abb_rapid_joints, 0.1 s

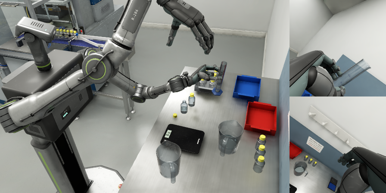R joints 119 4 39 12 -116 29, 707 68 682, 0 0 -100, 100 0 0, 114, tips 18 -13 147, 25 124 148, 5 125 149, -15 125 145, -33 123 122. L joints 25 27 104 -40 -59 125, 780 503 291, 99 6 -9, 4 -96 -28, 25, tips 18 -34 148, 28 -76 149, 7 -76 149, -12 -51 67, -26 -49 61. Torso joints 807. Camera 896 -684 1073, -35 70 -62, 92 39 -8
T_ROB_R: MoveAbsJ [119.1,4.1,38.6,12.4,-115.9,29.2], vmax, fine, tool0;
T_ROB_R: g_MoveTo 114.2;
T_ROB_R: Set_thumb [17.7,-12.7,147.0];
T_ROB_R: Set_index [25.1,124.1,148.4];
T_ROB_R: Set_middle [4.7,124.6,149.1];
T_ROB_R: Set_ring [-14.9,125.1,144.7];
T_ROB_R: Set_little [-33.4,122.9,122.4];
T_ROB_L: MoveAbsJ [25.0,26.8,104.0,-40.4,-58.7,125.3], vmax, fine, tool0;
T_ROB_L: g_MoveTo 24.6;
T_ROB_L: Set_thumb [18.3,-33.8,148.0];
T_ROB_L: Set_index [27.6,-76.4,148.7];
T_ROB_L: Set_middle [6.7,-76.0,148.9];
T_ROB_L: Set_ring [-11.9,-50.7,67.2];
T_ROB_L: Set_little [-25.9,-49.4,60.8];
Set_torso [806.6];

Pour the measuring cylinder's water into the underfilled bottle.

T_ROB_R: MoveAbsJ [119.0,4.1,38.7,12.4,-115.9,29.2], vmax, fine, tool0;
T_ROB_L: MoveAbsJ [17.0,27.7,112.8,-46.4,-59.7,118.0], vmax, fine, tool0;
T_ROB_L: g_MoveTo 9.9;
T_ROB_L: Set_thumb [22.2,-70.2,133.8];
T_ROB_L: Set_index [25.4,-60.0,142.9];
T_ROB_L: Set_middle [6.3,-58.6,141.1];
T_ROB_L: Set_ring [-12.0,-51.4,66.6];
T_ROB_L: Set_little [-25.4,-49.0,61.2];
